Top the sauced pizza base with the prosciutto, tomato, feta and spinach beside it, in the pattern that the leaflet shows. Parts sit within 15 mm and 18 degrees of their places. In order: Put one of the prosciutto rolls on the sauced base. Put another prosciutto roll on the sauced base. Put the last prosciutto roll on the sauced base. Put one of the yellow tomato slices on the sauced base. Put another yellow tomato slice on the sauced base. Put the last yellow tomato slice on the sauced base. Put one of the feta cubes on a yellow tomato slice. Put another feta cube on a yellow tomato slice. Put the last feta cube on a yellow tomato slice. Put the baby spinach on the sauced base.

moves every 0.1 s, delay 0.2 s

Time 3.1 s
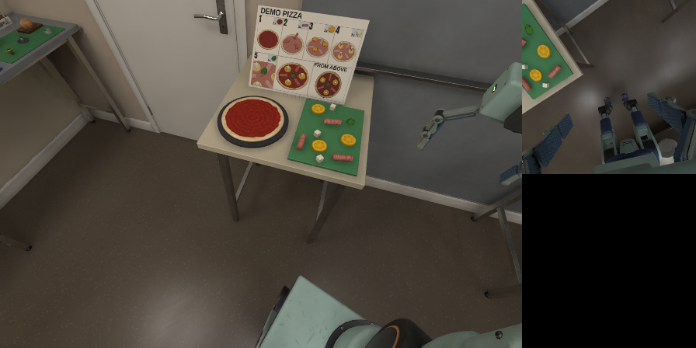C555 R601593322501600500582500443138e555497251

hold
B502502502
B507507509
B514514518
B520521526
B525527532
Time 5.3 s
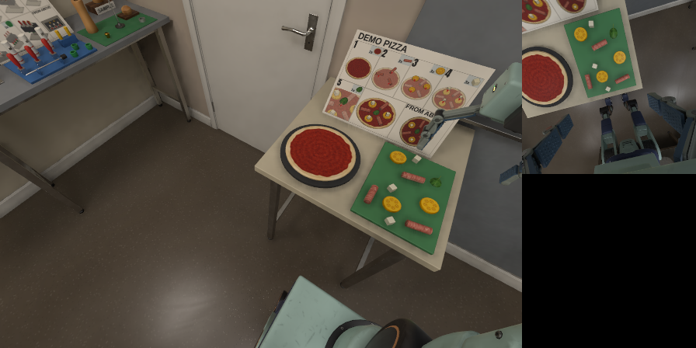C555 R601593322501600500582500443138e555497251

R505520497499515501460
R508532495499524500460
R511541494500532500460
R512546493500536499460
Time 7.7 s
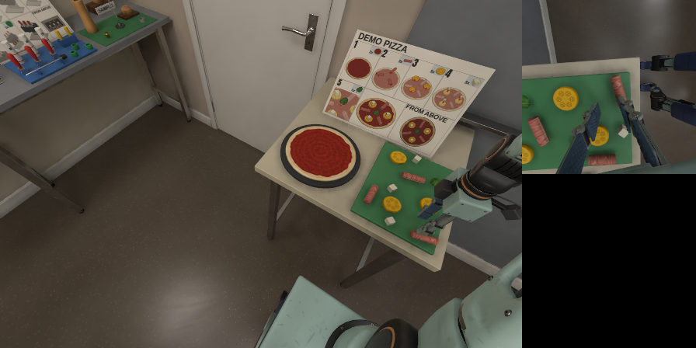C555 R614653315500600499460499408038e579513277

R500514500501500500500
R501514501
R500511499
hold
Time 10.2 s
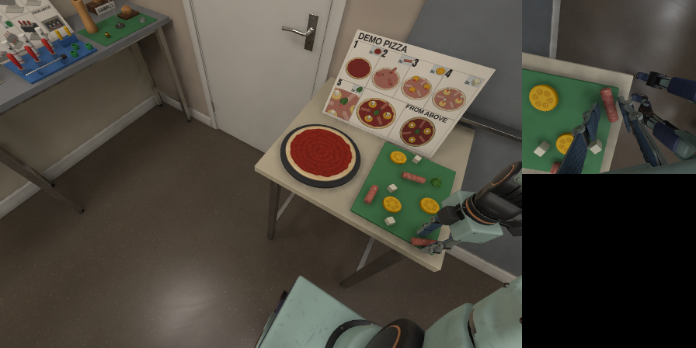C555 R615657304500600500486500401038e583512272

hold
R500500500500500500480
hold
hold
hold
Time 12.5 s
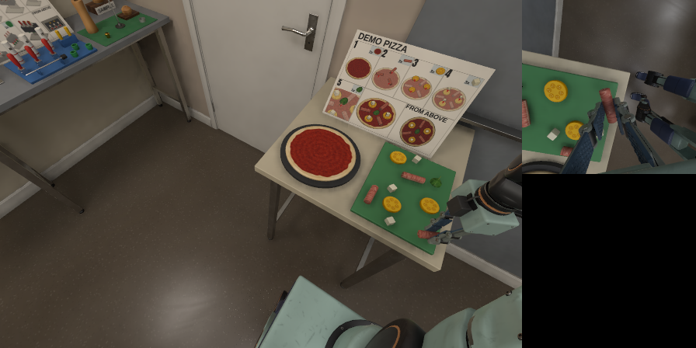C555 R613646306500600500486500401021e575506267

R461493542500499500500
R460497543
R460499542
R459500543500499501500
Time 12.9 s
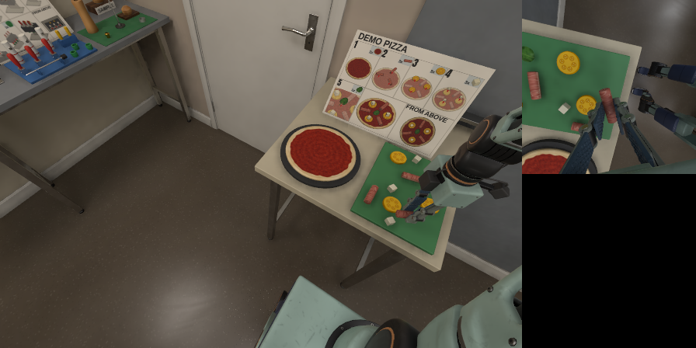C555 R598642322500600500487500401021e569507273

R460500543
R459501544501499500500
R460501543501499500500
R459500544
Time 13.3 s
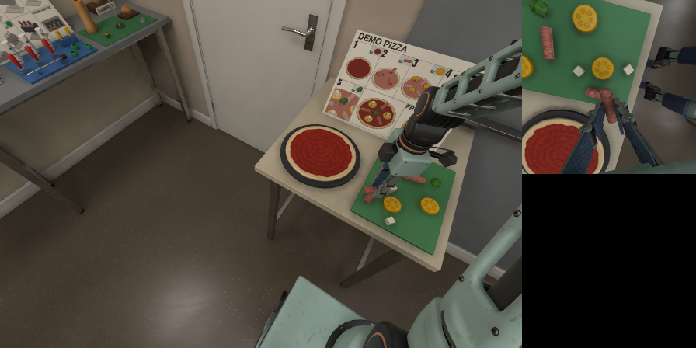C555 R580642341500600499488499401021e563511284

R460500544501499500500
R459500544
R459501543
R460503542500499500500e487523526
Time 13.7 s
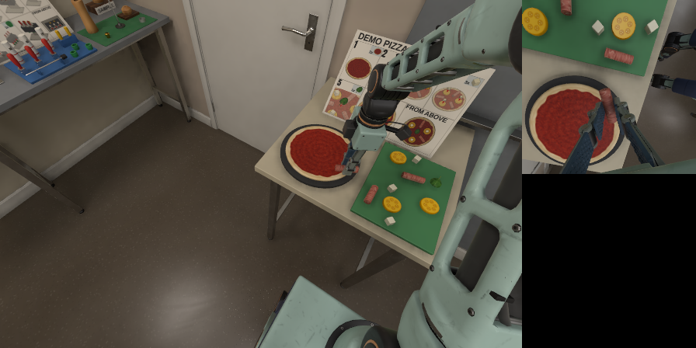C555 R562642361500600499490500401021e556517295

R461505542
R464506539501499501500
R470507532
R480510521
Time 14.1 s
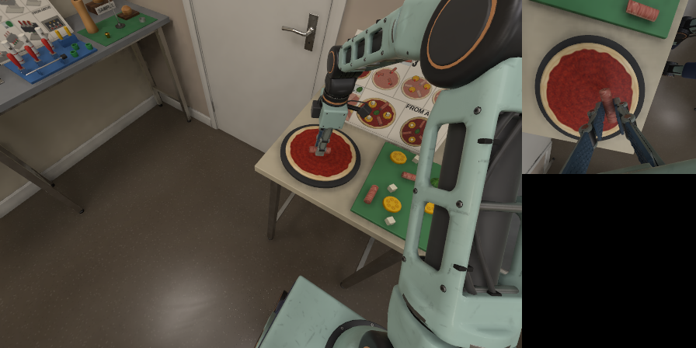C555 R545643379500600499491499400021e549528307

R490514511
R497516504501500500500
R499517501
R500516500
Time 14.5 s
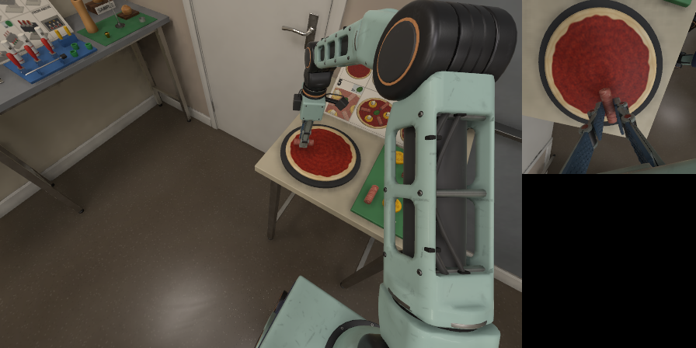C555 R538648387500600499491499400021e546535312

R501511499
R500505500
R500502500
hold
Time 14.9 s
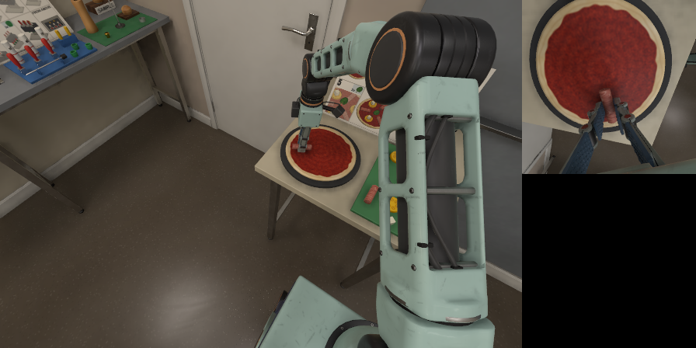C555 R538654387500600500491500400021e546537314

hold
R500502500500500500517
hold
hold
hold
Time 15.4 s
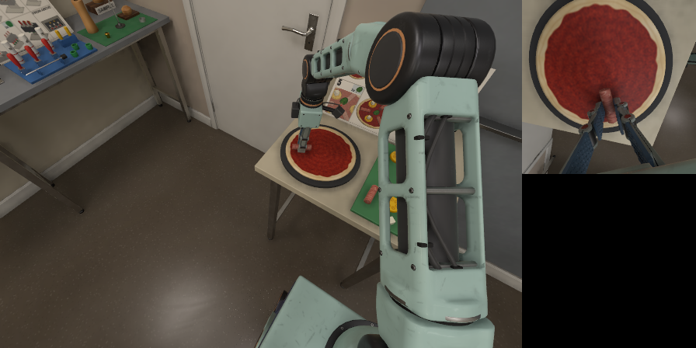C555 R538654387500600500491500400027e546537314

hold
hold
R500498500
R500495500
R502488499
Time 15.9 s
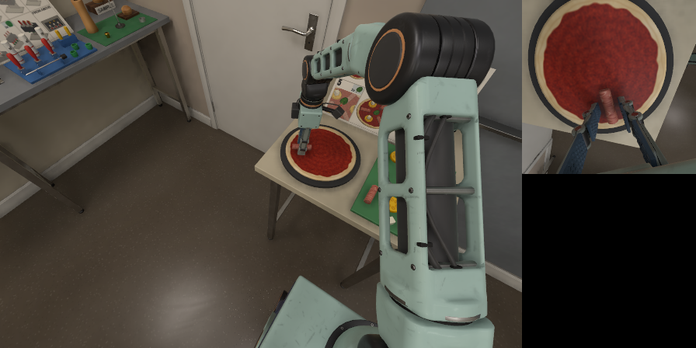C555 R538654387500600500491500400038e546537314

R505478498
R514473495500501500500
R527476491500503500500
R540484487500505500500
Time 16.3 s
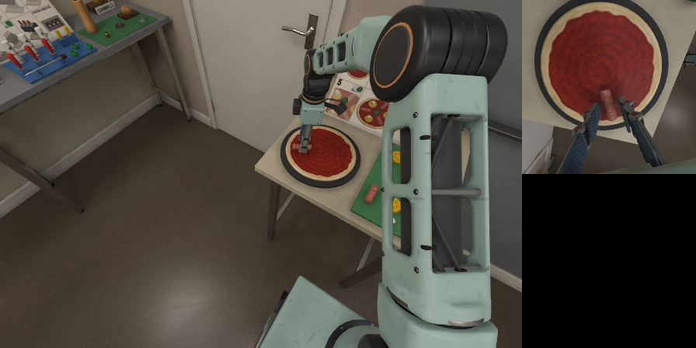C555 R539647386500600500491500400038e547532310

R548492484499505500500
R551498483499505500500
R553500483500506500500
R553499483500506500500
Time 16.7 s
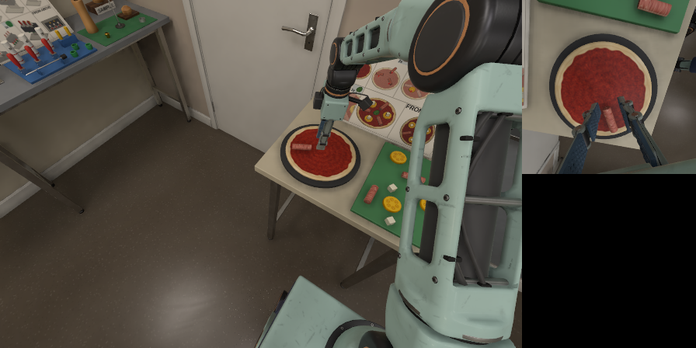C555 R557641380500600500485500401038e556526305

R553499482499505500500e526496490
R553501482499505500500
R554500482500506500500
R552500482500506500500
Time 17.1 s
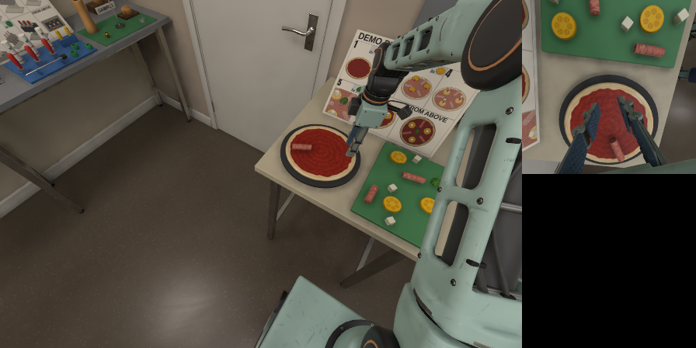C555 R580641372500600500476500403038e566524300

R552500482500505499500
R553504483500505499500
R551508483500505500500
R549512484500505500500
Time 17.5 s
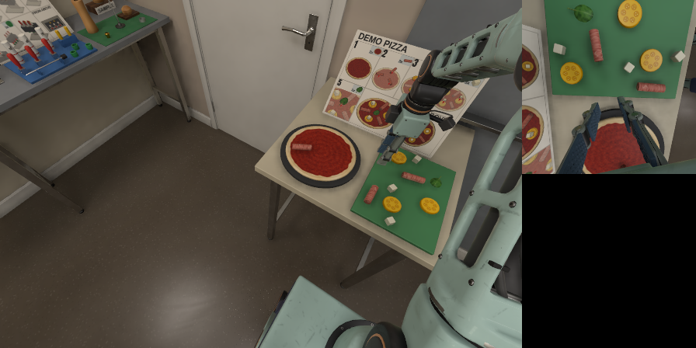C555 R603642364500600500468500405038e576525296

R543515485500505500500
R532514489500504499500
R519510494
R508504498
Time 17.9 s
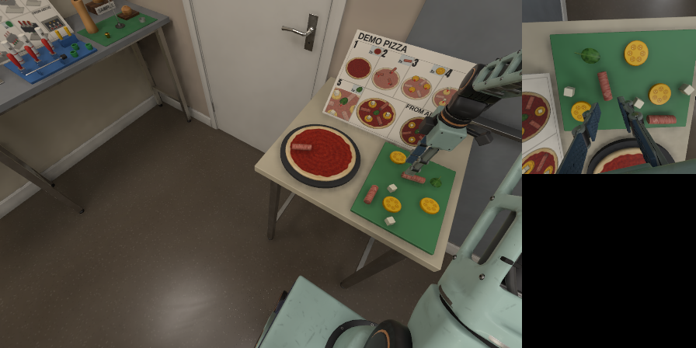C555 R623647357499600500461500408038e585530296

hold
hold
hold
R499506500500501500500
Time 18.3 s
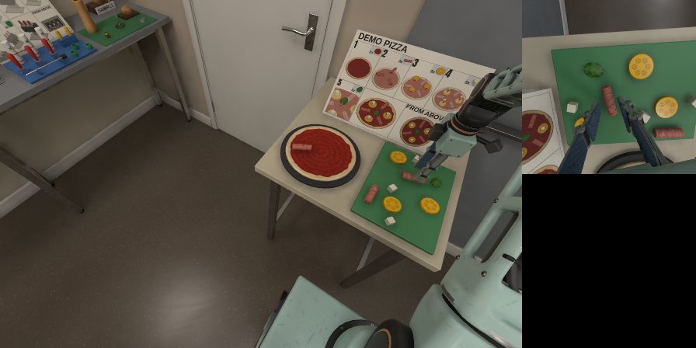C555 R626649356500600500461500408038e586530296

R499513500
R500516500
R500515501
R500511500
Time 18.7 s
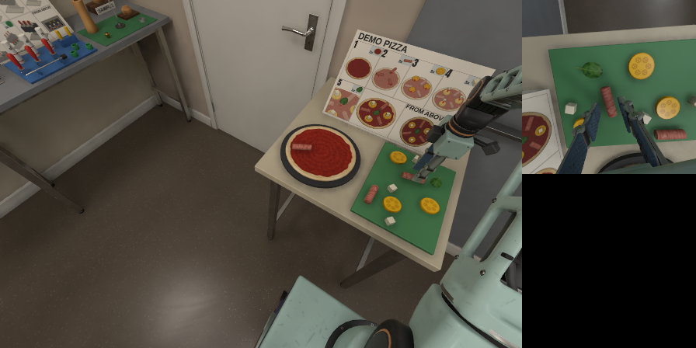C555 R626652356500600500460500408038e587533297

R500507500
hold
hold
hold
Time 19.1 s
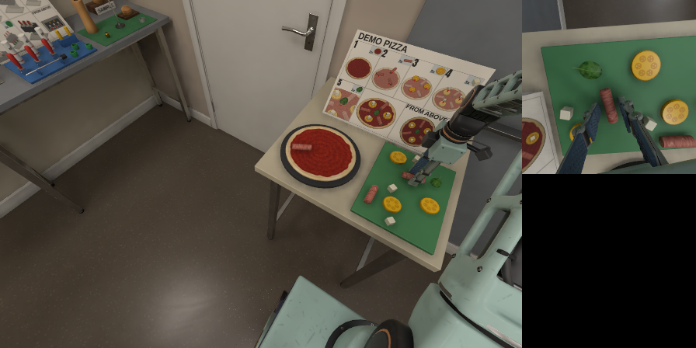C555 R626657356500600500460500408038e587534298

R500500500500500500480
hold
hold
hold
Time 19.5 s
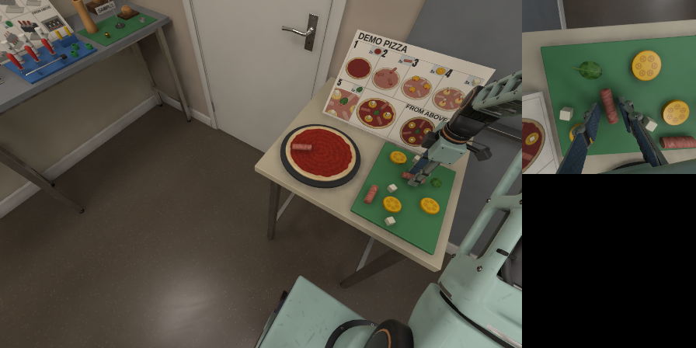C555 R626657356500600500460500408030e587534298

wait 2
R500499500
R500496500
R500491500
R500483500
